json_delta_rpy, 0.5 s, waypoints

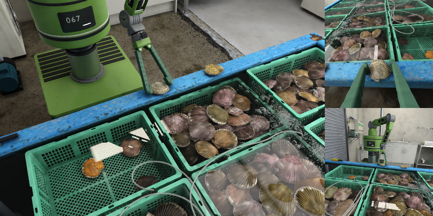R 494 237 441, 67 9 -74, 13 -99 0, 87. Camera 1275 -131 1222, -61 30 -73, 45 90 0

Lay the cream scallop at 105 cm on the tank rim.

{"arm": {"position": {"x": 0.0, "y": 0.0, "z": -0.1}, "rotation": {"roll": -0.2, "pitch": -0.5, "yaw": 0.0}, "grip": 0.79}}
